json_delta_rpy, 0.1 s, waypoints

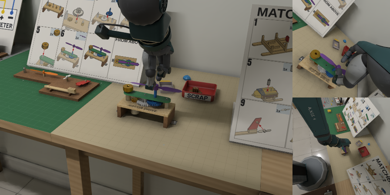R 558 -23 89, 4 0 -100, 100 -7 4, 12, tips 17 28 106, 18 66 108, 6 44 74. Base. Camera -12 -189 364, 84 28 -46, 33 -94 2

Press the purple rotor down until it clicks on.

{"arm": {"position": {"x": -8.2, "y": -0.7, "z": 6.0}, "thumb": {"thumb_x": 0.5, "thumb_y": 0.2, "thumb_z": -0.1}, "index": {"index_x": 0.1, "index_y": 0.7, "index_z": -0.1}, "middle": {"middle_x": 0.0, "middle_y": 0.1, "middle_z": 0.2}}, "base": {"forward": 0.1, "left": 0.0, "turn_left": 0.1}}
